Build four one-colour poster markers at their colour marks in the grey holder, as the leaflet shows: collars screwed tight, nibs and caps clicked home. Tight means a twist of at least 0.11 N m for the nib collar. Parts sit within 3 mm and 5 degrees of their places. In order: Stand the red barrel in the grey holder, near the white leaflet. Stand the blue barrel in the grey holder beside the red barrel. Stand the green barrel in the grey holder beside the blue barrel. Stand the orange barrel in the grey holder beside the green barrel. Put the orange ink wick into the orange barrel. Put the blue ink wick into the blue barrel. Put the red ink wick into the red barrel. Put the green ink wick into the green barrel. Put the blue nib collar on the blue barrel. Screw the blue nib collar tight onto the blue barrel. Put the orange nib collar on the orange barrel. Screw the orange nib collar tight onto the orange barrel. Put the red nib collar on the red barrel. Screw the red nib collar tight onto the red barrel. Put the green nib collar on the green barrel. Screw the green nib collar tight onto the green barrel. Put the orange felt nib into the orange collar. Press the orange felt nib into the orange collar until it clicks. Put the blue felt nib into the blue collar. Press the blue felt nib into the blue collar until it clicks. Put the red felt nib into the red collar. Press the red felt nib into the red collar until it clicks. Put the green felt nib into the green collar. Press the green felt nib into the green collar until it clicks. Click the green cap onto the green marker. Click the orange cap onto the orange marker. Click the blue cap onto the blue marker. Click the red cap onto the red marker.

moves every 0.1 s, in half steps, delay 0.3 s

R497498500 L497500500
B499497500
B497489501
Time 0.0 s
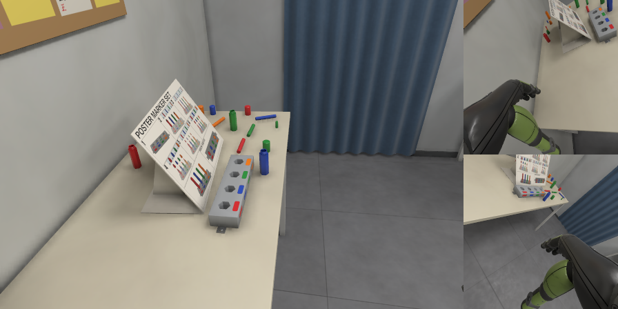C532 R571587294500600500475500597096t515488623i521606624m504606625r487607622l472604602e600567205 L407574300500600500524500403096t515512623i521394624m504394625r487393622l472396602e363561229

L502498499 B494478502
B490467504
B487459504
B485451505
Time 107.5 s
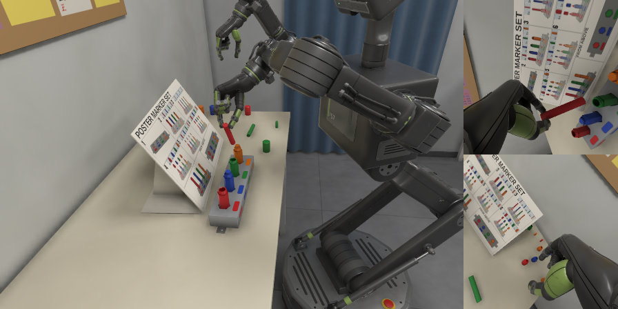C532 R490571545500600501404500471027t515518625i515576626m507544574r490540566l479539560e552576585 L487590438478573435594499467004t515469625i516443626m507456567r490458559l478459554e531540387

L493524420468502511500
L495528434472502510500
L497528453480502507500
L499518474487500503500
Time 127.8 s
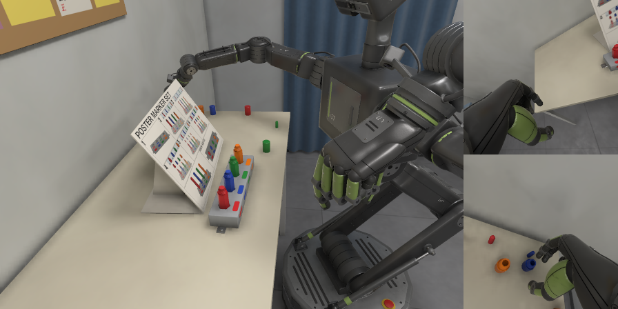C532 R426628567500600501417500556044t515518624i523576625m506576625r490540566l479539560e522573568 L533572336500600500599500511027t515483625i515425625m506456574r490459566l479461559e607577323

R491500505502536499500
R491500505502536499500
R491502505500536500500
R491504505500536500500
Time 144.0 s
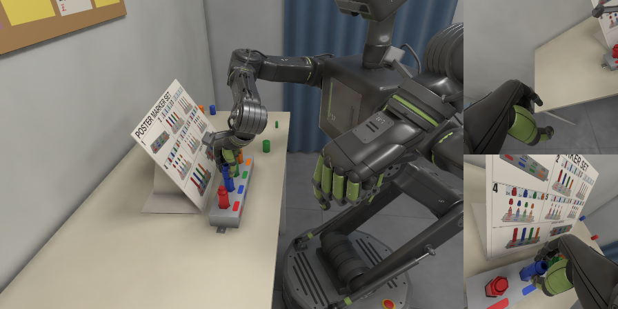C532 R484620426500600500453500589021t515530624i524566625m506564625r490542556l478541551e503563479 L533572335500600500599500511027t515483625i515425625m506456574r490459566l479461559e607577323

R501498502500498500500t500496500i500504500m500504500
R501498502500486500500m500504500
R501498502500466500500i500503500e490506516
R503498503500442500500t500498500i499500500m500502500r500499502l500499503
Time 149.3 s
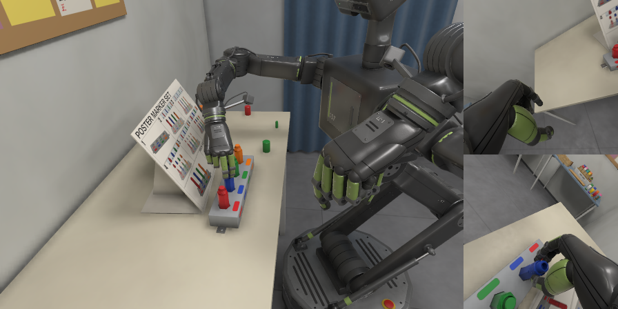C532 R484621427500600500505500400020t515529624i524565625m506563625r490542556l478542551e497569524 L533572336500600500599500511027t515483625i515425625m506456574r490459566l479461559e607577323

R504502502500578500500e498492473
R503502500501588502500e488516458
R501502502501594502500
R501502502501600502500
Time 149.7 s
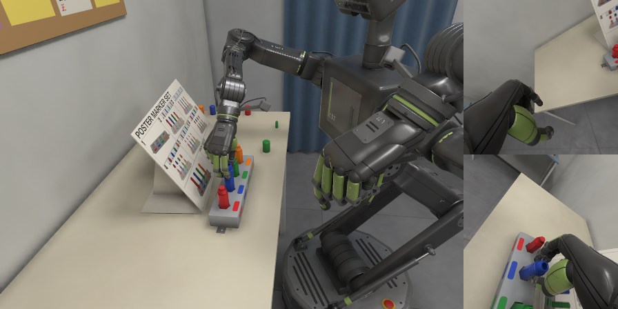C532 R484620427500600500452500412020t515529624i524565625m506563625r490542556l478542551e501556523 L533572336500600500599500511027t515483625i515425625m506456574r490459566l479461559e607577323

R503500500501606502500
R502500499501606502500e514484395
R500498500501606502500
R501498502500604500500
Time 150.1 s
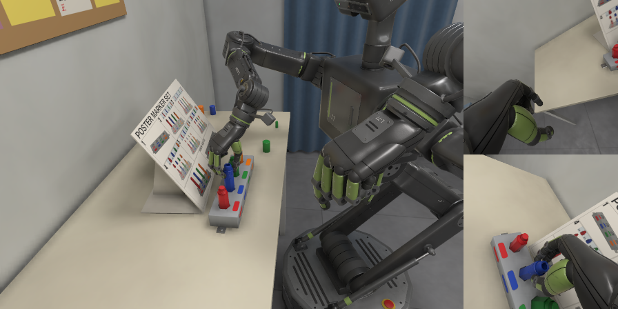C532 R485621427501600500407501464020t515529624i524565625m506563625r490542556l478542551e499556511 L533572336500600500599500511027t515483625i515425625m506456574r490459566l479461559e607577323

R500498500500606500500e506546417
R500496500500606500500
R501498502502596499500
R501498502503578500500
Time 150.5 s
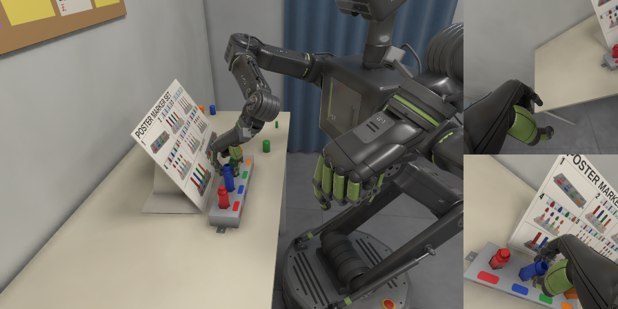C532 R485620427501600499409501541020t515529624i524565625m506563625r490542556l478542551e502555491 L533572335500600500599500511027t515483625i515425625m506456574r490459566l479461559e607577323

R501498502500550500500t501509498i499496499m500495498r500501500
R501498502500520500500t500502500i500499500m500499500r500501500e512490483
Rt500498500i500502500m500502500r500499500
R501498502500498500500t500497500i500504500m500504500r500499500
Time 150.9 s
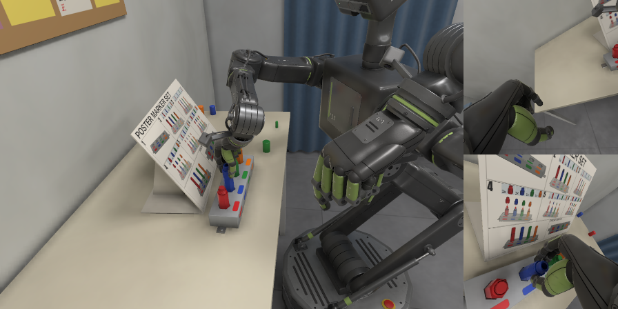C532 R485620426501600500458500591020t515529624i524565625m506563625r490542556l478542551e504563477 L533572335500600500599500511027t515483625i515425625m506456574r490459566l479461559e607577323

R501498502500490500500t500496500i500504500m500504500
R501498504500470500500t500497500m500503500
R501498504498446501500i500501500m500503500r500500503l500499503e486500530
R503498503498422501500r500499504
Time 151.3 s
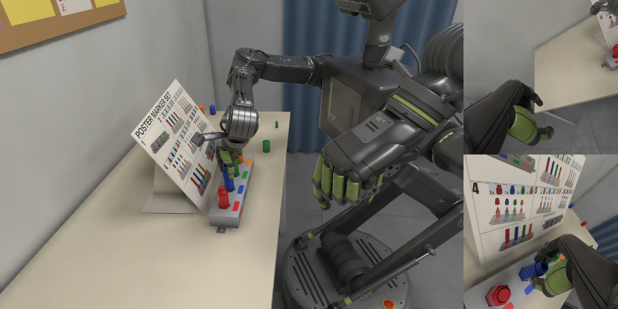C532 R485620426500600500466500594025t514526624i524567625m506566625r490542556l478542551e505562476 L533572336500600500599500511027t515483625i515425625m506456574r490459566l479461559e607577323

R503498503500404500500r500499507l501497504e486474558
R503498503500398500500i500501500l501499505
R503500503502396499500r500500504l500500503
R501500504500396500500t501500500l500500503
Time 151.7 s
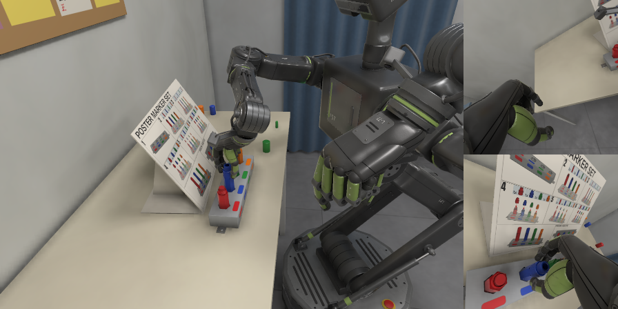C532 R485621427500600500433500574031t514524624i524569625m506569625r490541559l478541553e502561483 L533572335500600500599500511027t515483625i515425625m506456574r490459566l479461559e607577323

R501500504500396500500r500500502
R501498504500396500500
R500498503499400498500l501500501e495522588
R500498503499402498500
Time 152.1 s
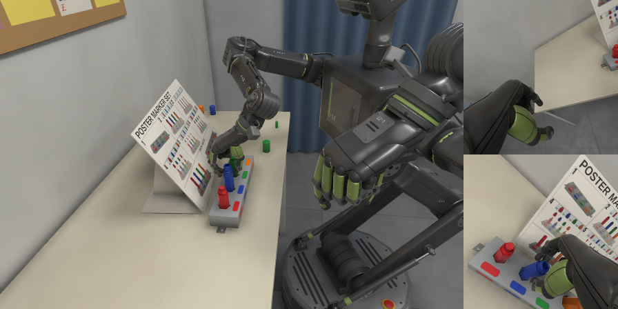C532 R485621427500600501400500505032t514524624i524570625m506570625r490541564l478540557e499558500 L533572336500600500599500511027t515483625i515425625m506456574r490459566l479461559e607577323

R500498503499406498500
R498498501497414500500
R498498501497420500500
R497498503499424498500
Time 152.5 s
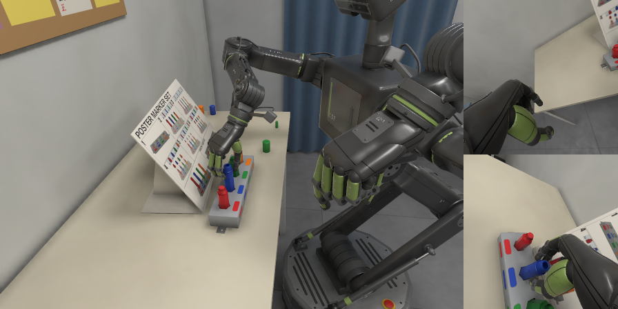C532 R485621427500600501432501427032t515524624i524570625m506570625r490541566l479539559e498564522 L533572336500600500599500511027t515483625i515425625m506456574r490459566l479461559e607577323

R497498503499422498500e495528497
R500498503500422500500
R500498500500416500500
R498498501500406500500
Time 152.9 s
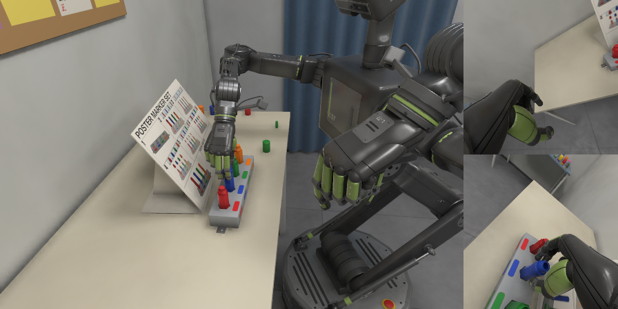C532 R484621427499600500479500402032t515524624i524570625m506570625r490541566l479539559e497570526 L533572336500600500599500511027t515483625i515425625m506456574r490459566l479461559e607577323

R500498503500400500500
R501498502500396500500e497514403
R500500500500396500500
R500498500500396503500t500501500m501499500
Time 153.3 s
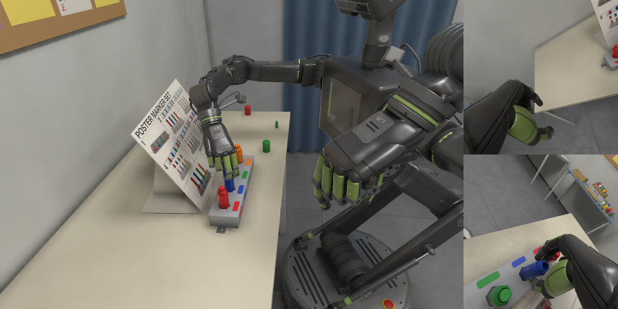C532 R484621427500600500549500413032t515524624i524570625m506570625r490541566l479539559e495580513 L533572336500600500599500511027t515483625i515425625m506456574r490459566l479461559e607577323

R501498502501408502500t500504500i500496500m501495500
R503498503501430502500e519480419
R501498504501456502500t500504500i500496500m500495500
R501496504503482503500t500504500i500496500m500495500
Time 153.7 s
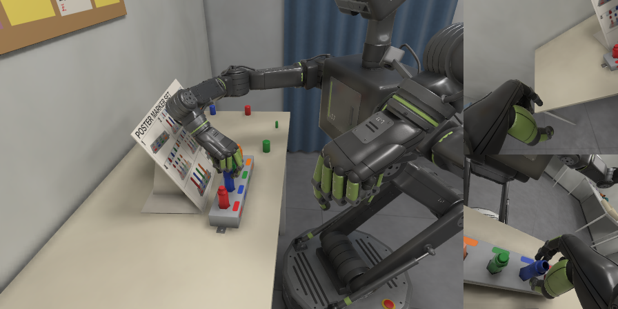C532 R484621427500600499593499463032t515524624i524570625m506570625r490541566l479539559e496581496 L533572335500600500599500511027t515483625i515425625m506456574r490459566l479461559e608577323

Rt500499500i500496500m500499500
R500498503i500495500
Rt500505499i499499500m500497499
Rt501512497i499498499m499494498r500500498l500500499
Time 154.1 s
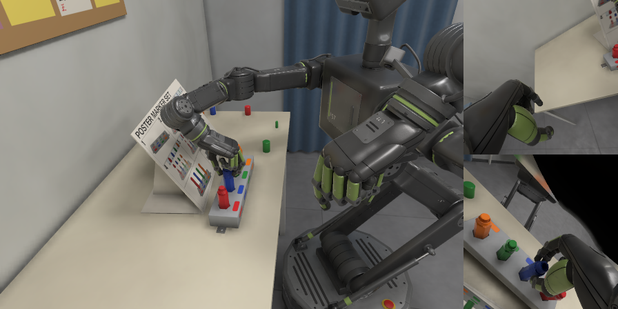C532 R484621427501600499600499498024t515527624i524566625m507565626r490541566l479539559e498578485 L533572335500600500599500511027t515483625i515425625m506456574r490459566l479461559e608577323

R500498503500502500500t501514497i499497499m499494498r500500497l500500497
R501498502500518500500i499495499m500494498
R503498503498540501500i499495498r500500497e486500543
R501500504498568501500i499494498m500493497r500500497l501501498
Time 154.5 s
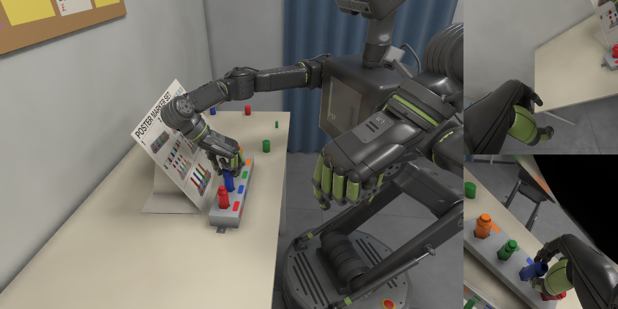C532 R484621427500600500600500498022t515527624i524565626m507564626r490541565l479539559e498578485 L533572335500600500599500511027t515483625i515425625m506456574r490459566l479461559e608577323

R501500504500592500500t501512497m499492497l501501498e482504601
R501498504500602500500t501514496i499493498r500500497l501501498
R501498504499604498500t501516496m500491497l500500498e497488609
R501500504497606500500r499500497l500500498
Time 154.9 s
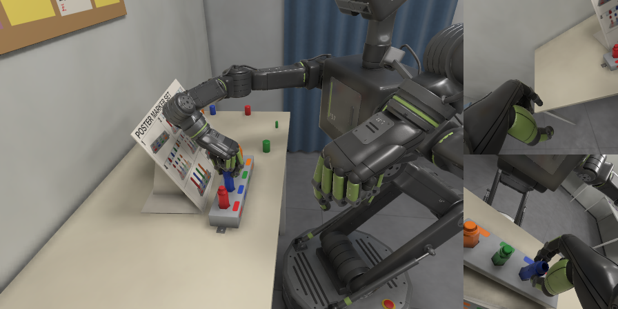C532 R484621427499600500595501469021t515528624i524565625m507564626r491541562l479539556e496579494 L533572335500600500599500511027t515483625i515425625m506456574r490459566l479461559e607577323

R503500503498602501500l500500498
R504500502498592501500r499501498l500501498e515444558
R504500502499582498500
R503500503499578498500e518426516
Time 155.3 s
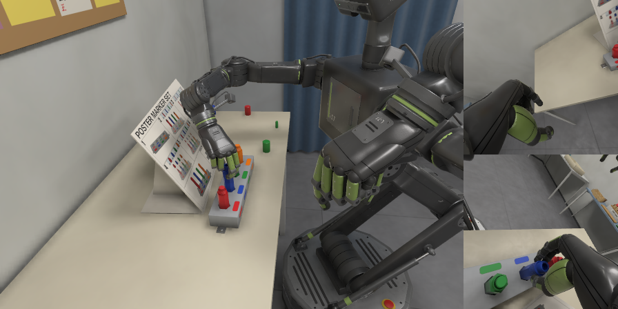C532 R484621427499600501537501407021t515529624i524565625m506564626r490540558l479540553e496574520 L533572336500600500599500511027t515483625i515425625m506456574r490459566l479461559e607577323

R503502503498574501500r500502499l500501499
R503502503500572500500
R503502503500572500500e506474479
R503502503500580500500e491514471
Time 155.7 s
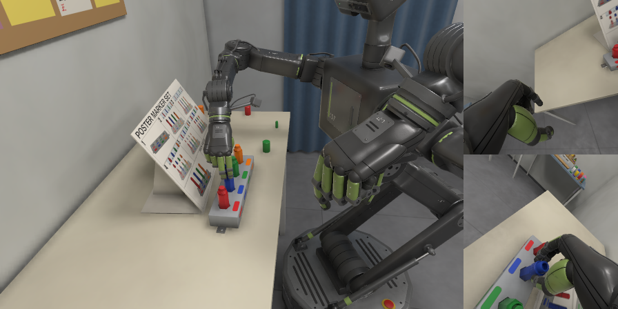C532 R484621427500600500484500401021t514529624i524565625m507564626r490541557l479541551e499563525 L533572336500600500599500511027t515483625i515425625m506456574r490459566l479461559e607577323

R503502503500590500500e489516452
R501502502500598500500
R503502500503602500500
R503500500503604500500t503515495e511480397
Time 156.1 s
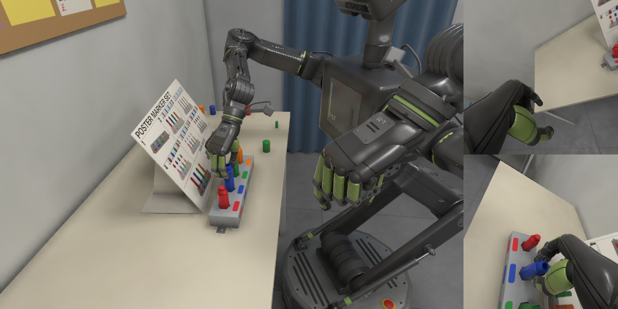C532 R485621427500600500433500425021t514529624i524565625m507564626r490543556l478542551e500557521 L533572335500600500599500511027t515483625i515425625m506456574r490459566l479461559e607577323

R501500502501604502500
R501500502500606500500
R500498500500606500500
R500496500502606499500e507550418
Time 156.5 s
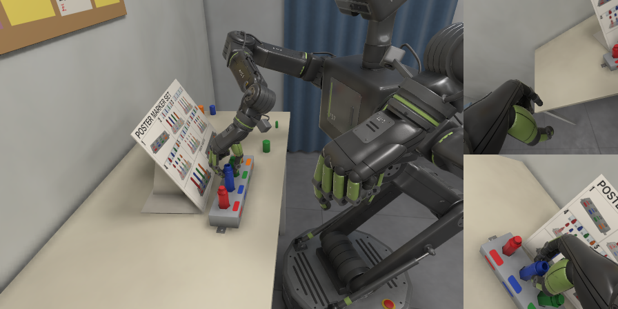C532 R485621427501600500400501491021t514529624i524565625m507564626r490543556l478542551e500554503 L533572335500600500599500511027t515483625i515425625m506456574r490459566l479461559e607577323

R500496500502604499500
R501500502502588499500e515528440
R504500502500568500500t502514497m499492497
R503498503500538500500t501506499i500497500m500496499e515492474
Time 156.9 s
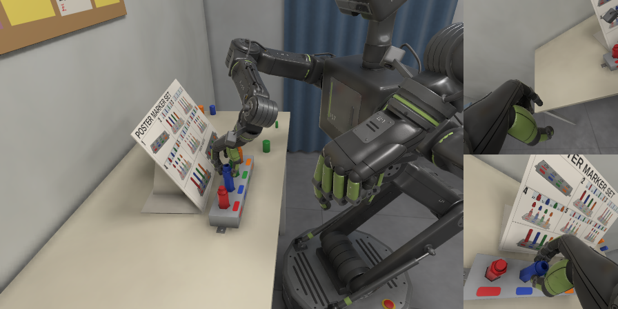C532 R484620427500600499424500565021t515529624i524565625m507564626r490543556l478542551e502559485 L533572336500600500599500511027t515483625i515425625m506456574r490459566l479461559e607577323

Rt500499500i500501500m500501500
Rt500498500i500503500m500503500
R501498502499498498500t500496500i500505500m500505500
R501498502500482500500i500504500
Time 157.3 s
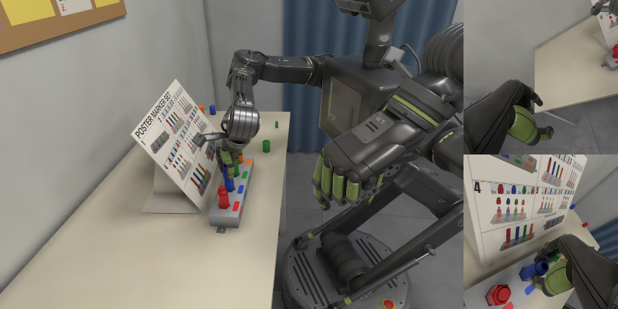C532 R484621427500600500466500594022t515528624i524565625m506564626r490543556l478542551e505562476 L533572335500600500599500511027t515483625i515425625m506456574r490459566l479461559e607577323

R503500503500462500500i500502500m500504500r500499501l500499501e490504519
R503498503500436500500r500500503l500499503
R503498503500412500500r500499504l500499503
R501498504500398500500i500501500r500497505l501498506e487468566
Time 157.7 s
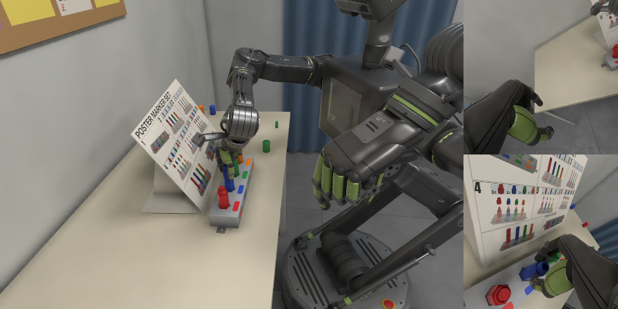C532 R484621426500600500461500592029t515525624i524569625m506569626r490543556l478542551e505561476 L533572336500600500599500511027t515483625i515425625m506456574r490459566l479461559e607577323

R501500504500396500500r500498506l501499503
R504500505500398500500m500500499l500500502
R503498503500398500500r500501503l500500502
R501498502500396500500r500500502
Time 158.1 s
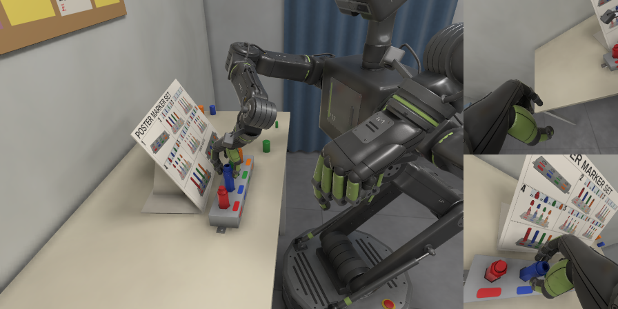C532 R484621427501600500410500544032t515524624i524570625m506571626r490540561l478540555e501557492 L533572336500600500599500511027t515483625i515425625m506456574r490459566l479461559e607577323

R500498503499398498500
R501498504499400498500l501500502
R500498503499402498500e499528574
R498498501499408498500
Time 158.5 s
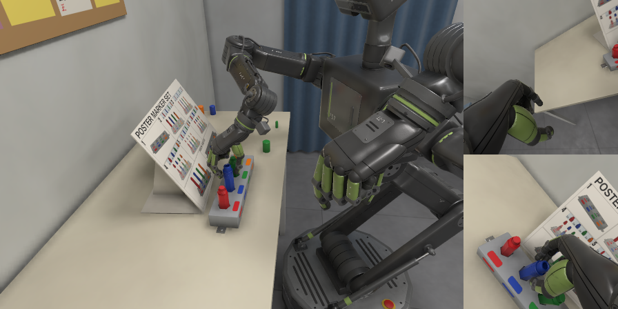C532 R485621427500600501403500477032t515524624i524570625m506571625r490540565l478539558e498559507 L533572336500600500599500511027t515483625i515425625m506456574r490459566l479461559e607577323

R498498501499418498500
R497498503497422500500
R497498503499424498500
R500498503499424498500e493532488
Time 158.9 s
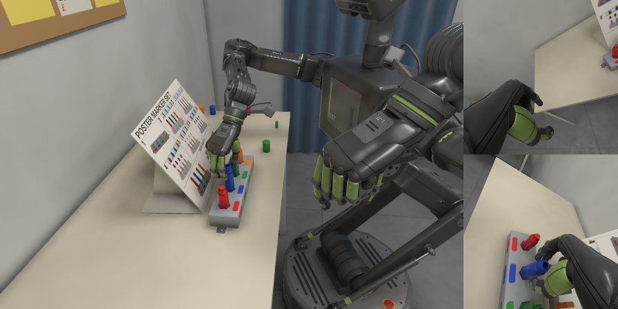C532 R485621427500600501450501413032t515524624i524570625m506571625r490540566l479539559e498567525 L533572336500600500599500511027t515483625i515425625m506456574r490459566l479461559e607577323

R500498503500420500500
R498498501498412501500
R498500501500404500500
R498500501500398500500e494522411
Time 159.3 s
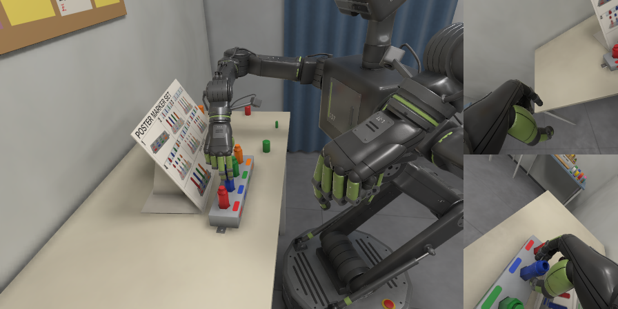C532 R484621427500600500498500400032t515524624i524570625m506571625r490540566l479539559e497572525 L533572336500600500599500511027t515483625i515425625m506456574r490459566l479461559e607577323

R501498502500394500500
R501496502500396503500
R501498502500400503500t500505500i500495500m500496500
R501498502501418502500e520486405
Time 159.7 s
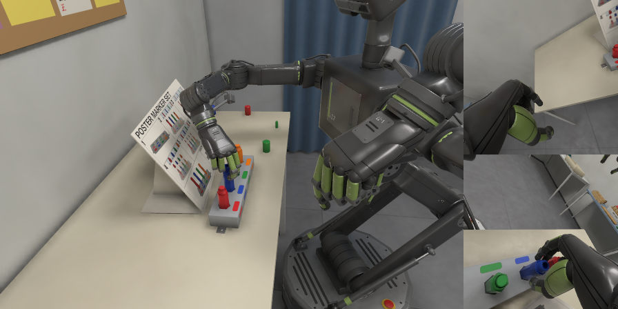C532 R484621427500600499571500430032t515524624i524570625m506571625r490540566l479539559e495581506 L533572335500600500599500511027t515483625i515425625m506456574r490459566l479461559e607577323

R501498502503440500500t500505500i500495500m500496500e521476428
R500496503501468502500t500504500i500495500m500496500
R500498503501490502500t500499500i500499500m500496500
R501500504t500501500i500499500m500500501
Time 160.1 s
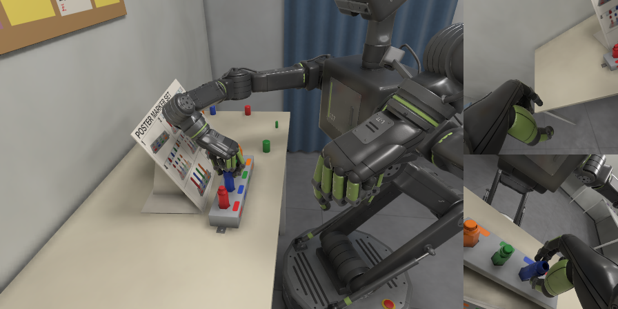C532 R484621427500600498599499484026t515527624i524567625m506568625r490540566l479539559e497580490 L533572335500600500599500511027t515483625i515425625m506456574r490459566l479461559e607577323

Rt501507498i499497499m500498499l500500499
R500498503501504502500t501514496i499494498m500497498r500500497l500500497
R500498503501522502500t501512497m500496498
R501498502498546501500t501511497i499493498m500495498r500500497
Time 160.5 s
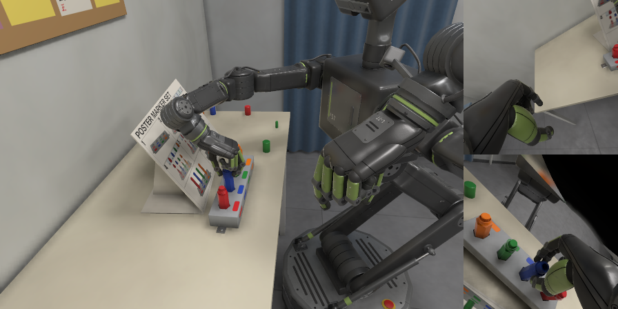C532 R484621427501600499600499498024t515527625i524565626m506565626r490540566l479539559e498578485 L533572336500600500599500511027t515483625i515425625m506456574r490459566l479461559e607577323

R501498504498572501500t501512497m500494498r500500497l501501498e481504581
R502498506500594500500t501513497m500493498l501501498
R503498503499604498500t502514496i499492498r500500497l501501498e489496608
R503498503497606500500t503515496m499492498r500500497l500500498
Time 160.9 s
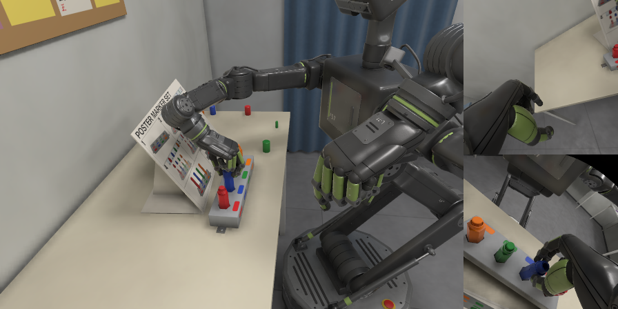C532 R484621427499600500597500474021t515529624i524565625m506566625r490540563l479540557e496579495 L533572335500600501599500511027t515483625i515425625m506456574r490459566l479461559e607577323

R503498503498604501500m499492497l500500498
R503500503500602500500i498492498r500501497l500500498e512456576
R503500503497588500500l500501498e515436550
R503500503497580500500
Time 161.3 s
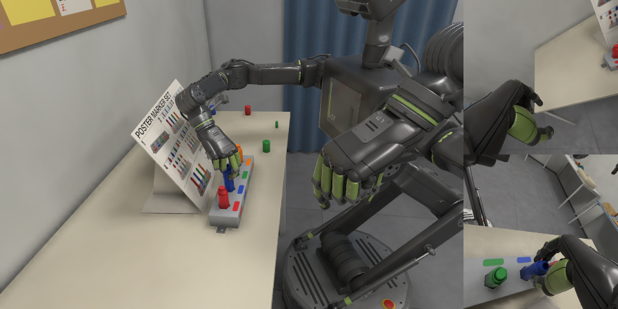C532 R484621427499600500551501414021t515530624i524565625m506566625r490540559l479541554e495576517 L533572336500600500599500511027t515483625i515425625m506456574r490459566l479461559e607577323

R503500503500574500500
R503500503500570500500r499501499l500501499
R503502503500570500500
R503502503500572500500e505472478
